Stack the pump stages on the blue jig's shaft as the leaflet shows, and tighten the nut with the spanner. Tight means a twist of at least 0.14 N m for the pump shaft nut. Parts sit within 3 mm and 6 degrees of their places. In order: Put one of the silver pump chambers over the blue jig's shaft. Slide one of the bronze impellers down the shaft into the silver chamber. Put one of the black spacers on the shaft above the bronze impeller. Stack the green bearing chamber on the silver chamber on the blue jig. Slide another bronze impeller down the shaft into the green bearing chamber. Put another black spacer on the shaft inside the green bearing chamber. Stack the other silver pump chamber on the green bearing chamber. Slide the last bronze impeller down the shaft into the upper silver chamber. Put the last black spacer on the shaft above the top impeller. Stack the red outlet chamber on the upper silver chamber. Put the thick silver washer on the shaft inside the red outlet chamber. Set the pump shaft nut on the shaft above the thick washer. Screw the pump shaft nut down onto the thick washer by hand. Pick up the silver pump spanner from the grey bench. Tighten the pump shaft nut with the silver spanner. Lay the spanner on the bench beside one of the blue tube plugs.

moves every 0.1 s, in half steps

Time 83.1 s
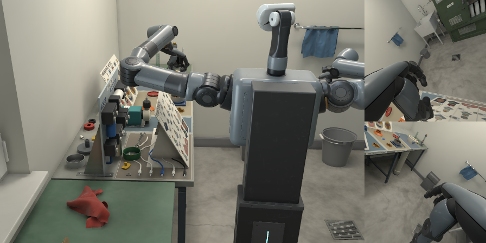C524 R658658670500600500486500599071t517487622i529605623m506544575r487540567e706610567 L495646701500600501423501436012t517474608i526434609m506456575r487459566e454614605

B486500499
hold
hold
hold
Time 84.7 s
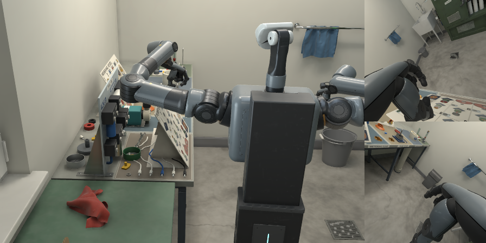C524 R658676668500600500486500599071t517487622i529605623m506544575r487540567e705624564 L495664700500600500423500436012t517474608i526434609m506456575r487459566e454628601

R500544500e500544500 L500544500e500544500
R501544498e500544500 L500544500e500544500
R501536498e500542500 L500536500e499540502
R500522500e500536500 L500522500e501534502
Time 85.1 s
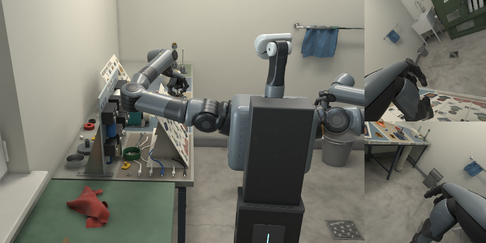C524 R658684668500600500486500599071t517487622i529605623m506544575r487540567e705634564 L495672700500600500423500436012t517474608i526434609m506456575r487459566e454638601

R500510500e500522500
Re500506500
L500500500
hold
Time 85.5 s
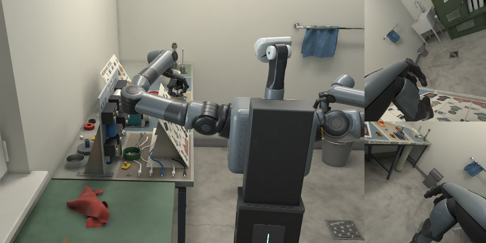C524 R658685668500600500486500599071t517487622i529605623m506544575r487540567e705637564 L495673700500600500423500436012t517474608i526434609m506456575r487459566e454640602

hold
E504500
R500500500 E524497
E555493
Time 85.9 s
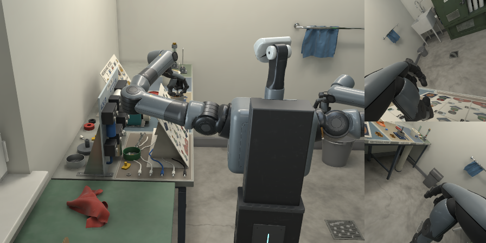C524 R658685668500600500486500599071t517487622i529605623m506544575r487540567e705637564 L495673700500600500423500436012t517474608i526434609m506456575r487459566e454640602

E587488
E607485
E610485
E593488
